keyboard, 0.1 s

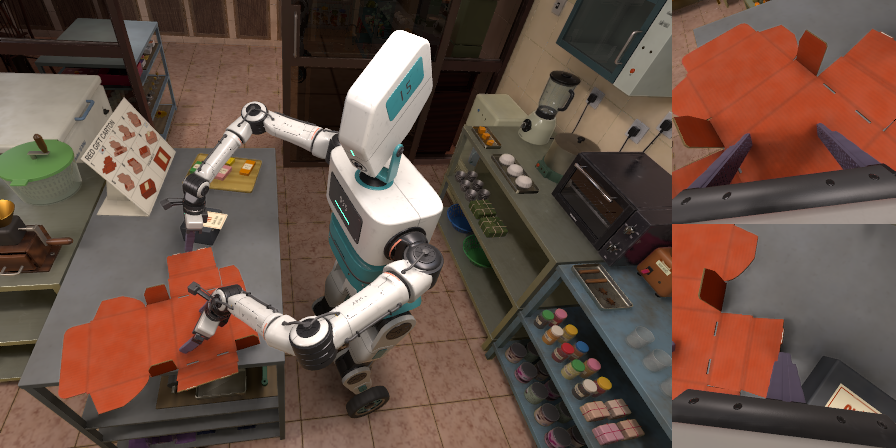R -414 1022 841, -22 96 -15, -36 6 93, 0. L -326 1054 553, -51 85 10, 18 0 98, 119. Base. Camera 1073, 7 71 70, 100 -9 0

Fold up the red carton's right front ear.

R> d1 r8 s3 k1
